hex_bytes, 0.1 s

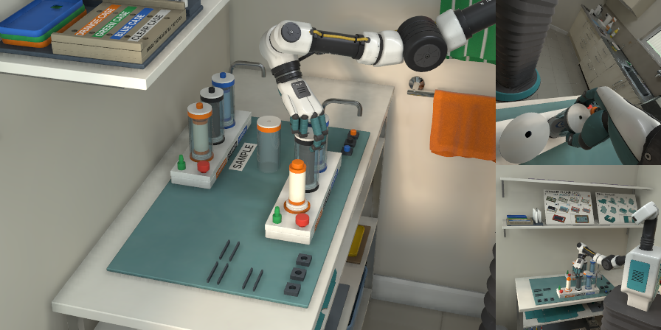R 126 899 1618, -1 100 0, 52 1 -85, 52, tips 15 12 125, 25 80 126, 7 79 126, -10 40 66, -21 39 60. Base. Camera 1889, 0 51 86, 100 1 0

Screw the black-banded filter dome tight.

8037F2802804811A02A0180B8877DB7FF7C97F48007BD7E780080080080D8007F3800800800
